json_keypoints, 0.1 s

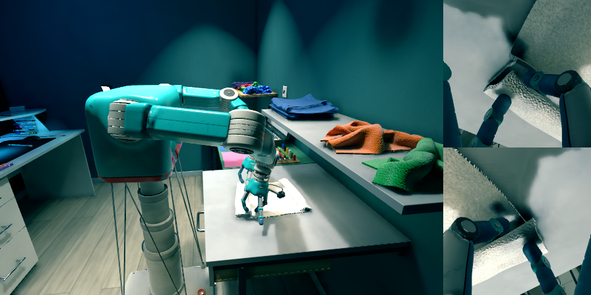R 405 -158 784, -24 -2 -97, -96 -13 24, 23, tips 0 -18 123, 95 0 110, 0 17 123, -93 0 111. L 420 64 782, -23 4 -97, 95 -22 -24, 22, tips 0 17 123, 90 0 114, 0 -18 123, -92 0 112. Base. Camera 267 -899 1298, 4 94 -33, 100 -5 -3
{"right": {"points": [433.8, -156.0, 900.2, 424.9, -155.1, 778.7, 384.1, -160.6, 789.1], "thumb": [0.0, -18.4, 123.1], "index": [94.8, 0.0, 109.9], "middle": [0.0, 17.5, 122.7], "ring": [-93.3, 0.0, 110.9]}, "left": {"points": [448.3, 58.9, 898.9, 439.9, 59.3, 777.4, 400.5, 68.5, 787.3], "thumb": [0.0, 17.4, 123.0], "index": [89.7, 0.0, 114.0], "middle": [0.0, -17.6, 123.1], "ring": [-92.4, 0.0, 111.9]}, "base": [0.0, 0.0, 0.000]}

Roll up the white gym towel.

{"right": {"points": [422.1, -152.0, 903.4, 429.6, -155.4, 782.1, 390.4, -160.6, 786.3], "thumb": [0.0, -16.3, 123.0], "index": [96.5, 0.0, 108.7], "middle": [0.0, 16.7, 123.3], "ring": [-96.0, 0.0, 108.3]}, "left": {"points": [438.4, 56.0, 902.9, 447.1, 58.1, 781.5, 407.5, 67.4, 785.7], "thumb": [0.0, 17.6, 122.6], "index": [94.3, 0.0, 110.0], "middle": [0.0, -17.4, 123.3], "ring": [-95.4, 0.0, 108.9]}, "base": [0.2, 0.0, 0.000]}
